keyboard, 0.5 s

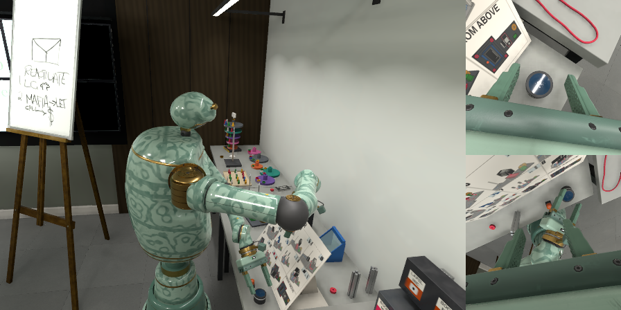R 231 641 945, -25 97 2, -8 0 -100, 57. L 142 848 867, 38 71 -60, -84 0 -54, 69. Base. Camera 919, 1 35 94, 100 -4 0

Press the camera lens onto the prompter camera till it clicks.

L> f15 l1
